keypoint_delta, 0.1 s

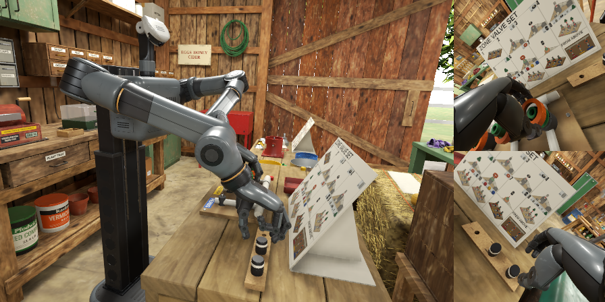R 87 316 515, 0 100 0, 100 0 3, 45, tips 16 16 124, 26 77 125, 6 77 125, -13 40 67. L 73 317 837, 1 100 1, -100 1 2, 51, tips 17 -12 124, 27 -80 125, 6 -80 125, -14 -42 56. Base. Camera 431, 1 25 97, 100 -4 0

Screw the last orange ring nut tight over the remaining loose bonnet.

R500500500504500500495500500t500500500i500500500m500500500r500500500 L500505500515500500485500501t501484498i500507499m500509498r500500500 B500500500
